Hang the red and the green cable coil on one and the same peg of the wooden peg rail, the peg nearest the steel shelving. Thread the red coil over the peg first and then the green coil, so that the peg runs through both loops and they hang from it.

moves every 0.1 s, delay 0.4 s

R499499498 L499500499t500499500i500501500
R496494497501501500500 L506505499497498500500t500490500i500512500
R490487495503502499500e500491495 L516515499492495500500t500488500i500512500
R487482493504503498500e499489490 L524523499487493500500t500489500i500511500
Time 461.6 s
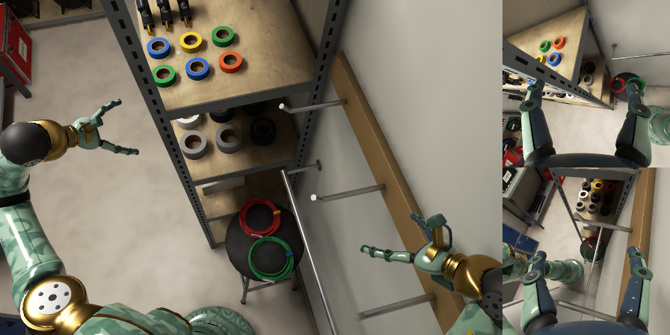C564 R552633287457567560585507553083t500451596i500549597e554656230 L440646341563556554533544416083t500550596i500451597e374671315

R486480492504503499500e498487490 L528528500484492501500t500492500i500504500
R487480492503503499500 L531530501484491501500t500494500i500504500
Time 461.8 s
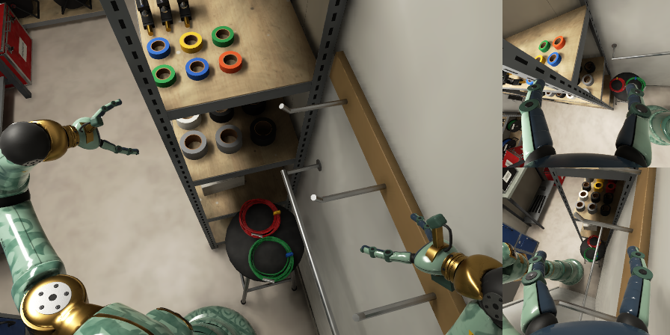C564 R552633287457567560585507553083t500451596i500549597e554656230 L440646341563556554533543416083t500549597i500452597e374671315

R487480492503503499500 L531530502484490501500i500504500
R486480493504503499500 L531532502484490501500t500502500
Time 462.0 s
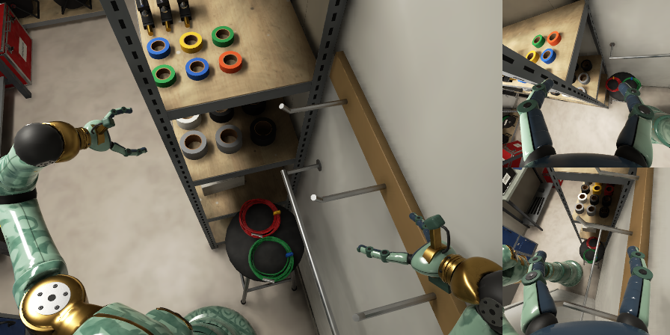C564 R549629286459566563586504551083t500450596i500549597e554655228 L444650341561560552537537415067t500539597i500462597e376672316

R485480493504503499500 L531533503485489501500t500501500
R485480492504503499500 L532534504486488502500t500502500i500502500
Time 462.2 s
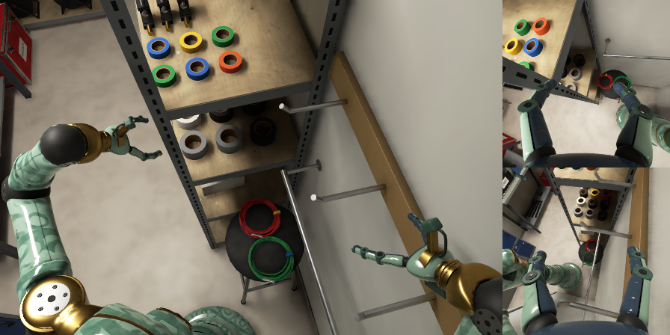C564 R547625285461565566587502549083t500450596i500549597e554652226 L451657342557567548542526413060t500535597i500464597e382674320

R486480492504503498500 L533536505486488503500t500488499i500519497
R486480493504503498500 L533538507487487504500t500498500i500501500
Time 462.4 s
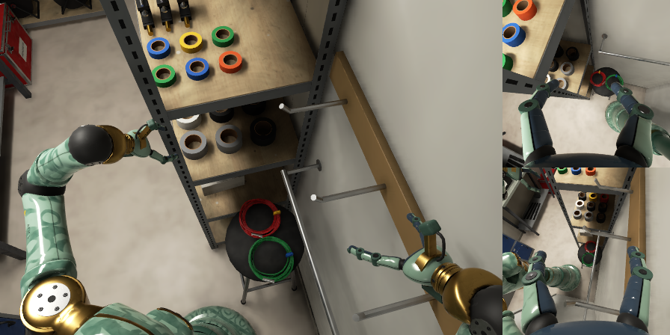C564 R544621283463564568588501547083t500450596i500549597e553650225 L458664342553573543548516414055t500532597i500467597e388676323

R485481493503503499500 L532540510489486505500t500486498i500516497
R485481493503503499500 L531540513492486506500t500504500i500491501
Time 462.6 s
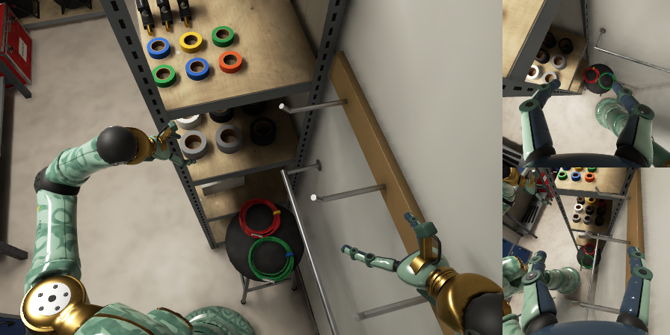C564 R541617282465562571589498545083t500450596i500549597e553648226 L465671343549578539556507417056t500534597i500468597e394678325

R485480493504503499500 L529541515495486508500i500492500
R485480493504503499500 L524543517498485509500
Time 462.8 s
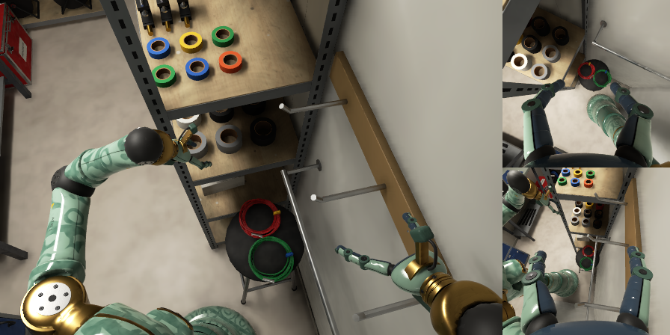C564 R539613281468560573590496543083t500450596i500549597e552646226 L472679345543583535563500422041t500528597i500476596e402681326

R486480493504503498500 L520545519501485508500
R485480493503503498500e493485499 L515546520502486506500
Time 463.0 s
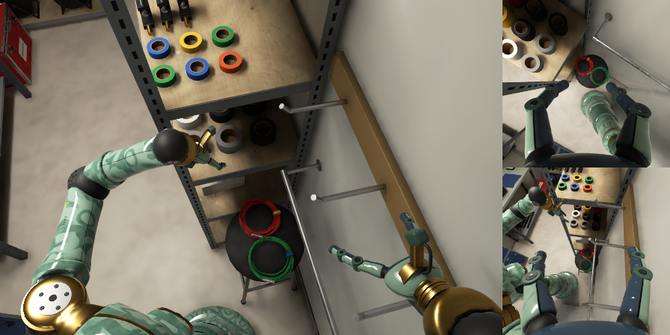C564 R536609280470559575591494541083t500450596i500549597e551643226 L479689347536588532571497430034t500524596i500479596e409684327

R485480493503503499500e492484495 L511548519503487503500
R485480493504503499500e492485496 L507549519504487499500
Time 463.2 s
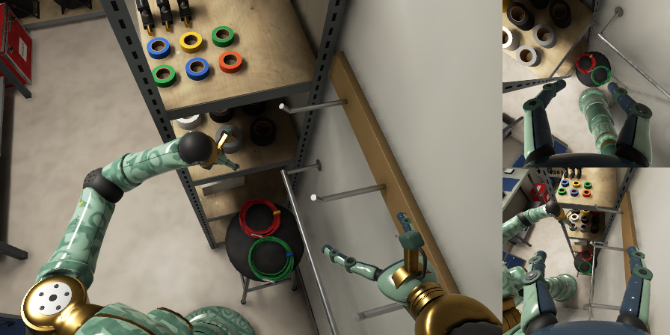C564 R533604278472557578592492538083t500450596i500549597e550640226 L486698351526591533578500438048t500530597i500472597e416686327

R485481493504503499500 L504550518505488497500
R484481493504503499500 L502550517505489495500
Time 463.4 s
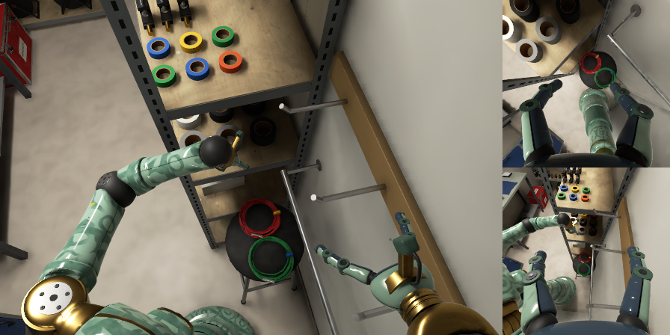C564 R530600277475555580593490536083t500450596i500549597e548637227 L490708356517592536585505447051t500531597i500469597e422688326

R485480493504503499500 L500550517506490494500
R485480494503503498500 L498544515505491494500
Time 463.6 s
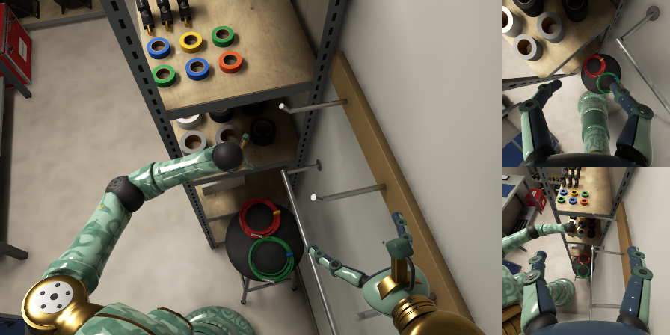C564 R528596276477553582593489534083t500450596i500549597e547634225 L492719360512591540589508456052t500532597i500469597e427691324

R485481494503503498500 L497535510504493494500e507505495
R488486495503503499500e491489497 L497522506503496496500e505499499
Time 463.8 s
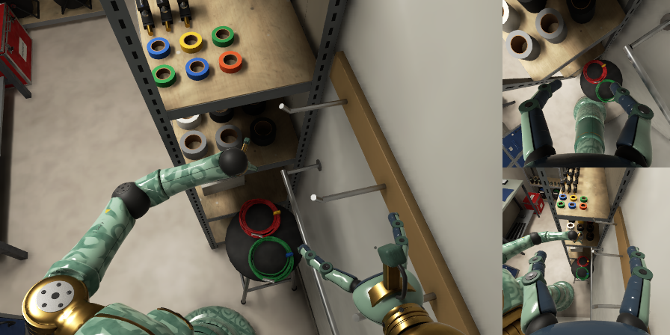C564 R525592274479551584594487531083t500450596i500549597e545631225 L493730364510589544593507464052t500532597i500469597e429695322

R494493497 L497508503502498498500
R498498498
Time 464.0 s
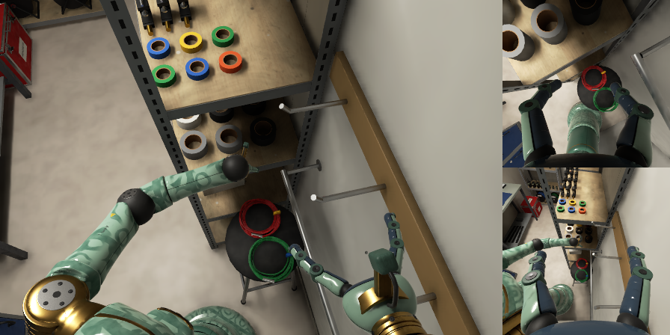C564 R521586273482548586595485528083t500450596i500549597e541626225 L493743369511586549596503473052t500532597i500469597e432700319

hold
hold
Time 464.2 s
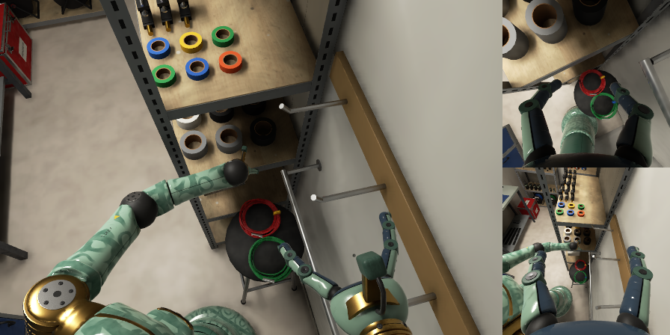C564 R519584272484547587595484526083t500450596i500549597e540624225 L493748370512585551597501476052t500532597i500469597e432700318

hold
R497499499
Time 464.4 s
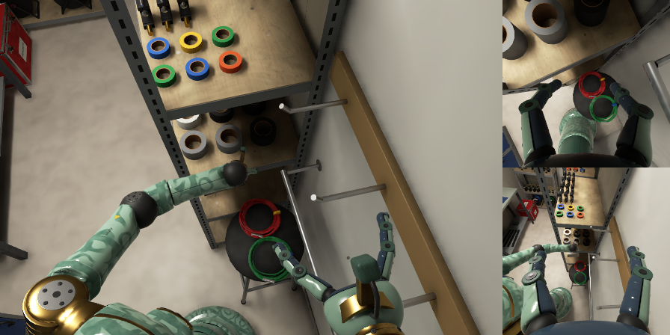C564 R519583272485546587595483525083t500450596i500549597e539623224 L493749371512584552597500477052t500532597i500469597e433700319

R496498498 L497498498
hold
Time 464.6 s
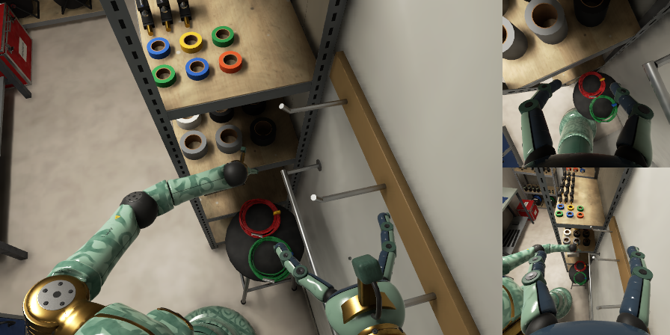C564 R519583272485546587595483525083t500450596i500549597e539623224 L493749371512584552597500477052t500532597i500469597e433700318

L498498498
hold
R498500499
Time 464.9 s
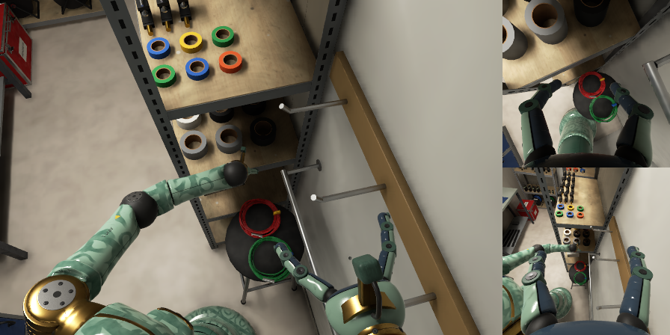C564 R519583272485546587595483525083t500450596i500549597e539623224 L493749371512584552597500477052t500532597i500469597e433700319

hold
R498501499 L499501499
